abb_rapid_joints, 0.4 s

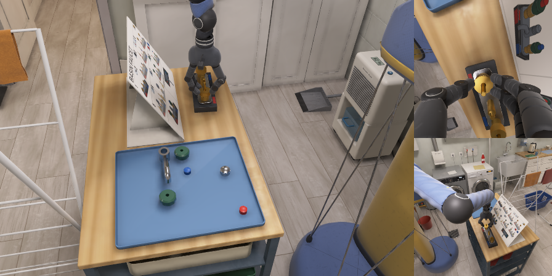R joints 84 76 -112 116 -65 -13 160, 530 -527 82, 0 0 -100, 84 -54 0, 31, tips 0 -29 176, 15 24 178, -15 26 178. Torso joints 912. Camera 881 474 837, -25 -68 -69, -94 34 0
MoveAbsJ [83.9,76.2,-112.0,115.6,-65.2,-13.3,159.8], vmax, fine, tool0;
g_MoveTo 31.3;
Set_thumb [0.0,-28.6,176.4];
Set_index [15.2,24.4,177.9];
Set_middle [-15.2,26.1,177.9];
Set_torso [912.3];

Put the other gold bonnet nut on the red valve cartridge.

MoveAbsJ [83.7,76.2,-112.0,115.9,-65.2,-13.8,153.6], vmax, fine, tool0;
g_MoveTo 36.4;
Set_thumb [0.0,-32.0,176.5];
Set_index [15.2,27.8,178.1];
Set_middle [-15.2,29.4,178.1];
